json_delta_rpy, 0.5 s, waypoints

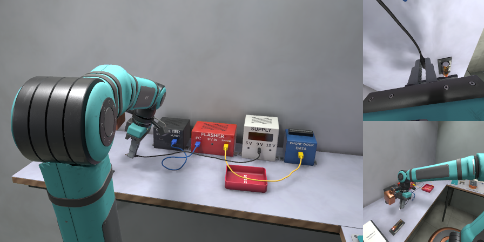R 447 216 57, -7 30 -95, -98 -22 0, 10. Camera -344 -370 543, 83 42 -36, 45 -89 0

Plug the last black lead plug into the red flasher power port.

{"arm": {"position": {"x": 22.7, "y": -40.0, "z": 116.4}, "rotation": {"roll": 0.3, "pitch": -0.2, "yaw": -15.0}, "grip": 0.00}}
